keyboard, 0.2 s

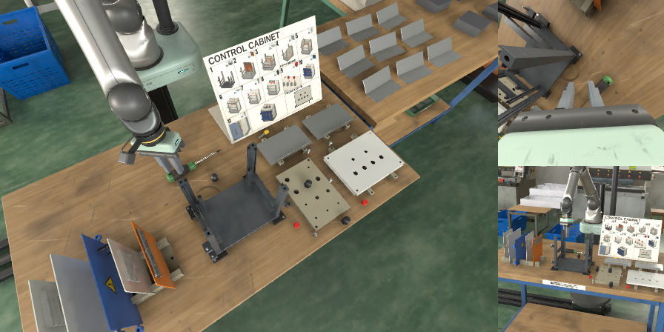R -195 598 313, 18 97 -18, -96 21 20, 26. Base. Camera 750, 2 88 47, 100 -2 0

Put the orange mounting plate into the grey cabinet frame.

> a8 r31 s34 i1 q11 j5 z3
